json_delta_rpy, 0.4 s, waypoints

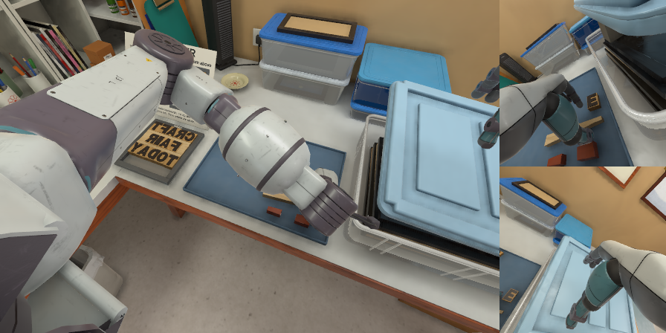R 651 -167 1199, 0 0 -100, 100 0 0, 119, tips 21 -14 152, 30 130 154, 6 130 155. L 555 29 857, 10 3 -99, -95 -29 -11, 37, tips 22 -18 153, 22 -97 155, 9 -54 93. Camera 163 38 1465, 52 30 -80, 50 -87 0

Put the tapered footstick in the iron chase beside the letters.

{"right": {"position": {"x": 0.3, "y": -0.8, "z": -0.2}, "thumb": {"thumb_x": -0.1, "thumb_y": 0.1, "thumb_z": 0.0}, "index": {"index_x": 0.0, "index_y": -0.1, "index_z": 0.0}, "middle": {"middle_x": 0.0, "middle_y": -0.1, "middle_z": 0.0}}, "left": {"position": {"x": 1.7, "y": -1.0, "z": 0.0}, "grip": 0.30, "thumb": {"thumb_x": 0.0, "thumb_y": -0.1, "thumb_z": 0.0}, "index": {"index_x": 0.0, "index_y": -0.5, "index_z": 0.0}, "middle": {"middle_x": 0.0, "middle_y": 0.1, "middle_z": -0.4}}}
